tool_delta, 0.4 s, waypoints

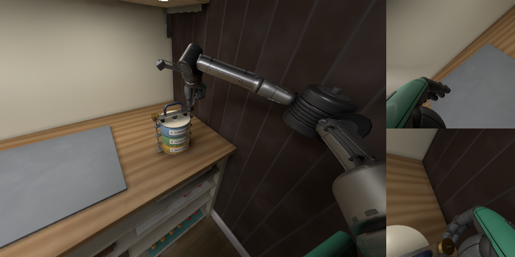R 5 263 525, 0 100 0, 23 0 97, 20, tips 15 27 124, 25 62 126, 7 63 125, -10 40 60, -21 39 55. L -437 148 117, 0 100 0, 52 0 -85, 96, tips 15 12 123, 21 -106 124, 4 -106 125, -13 -107 122, -28 -104 102. Base. Camera 461, 3 59 81, 100 -5 0

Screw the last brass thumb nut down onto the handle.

R499499499500500536485t500508498i499496498m499494498r500500498l500501498 L500501500500500500500 B500500500
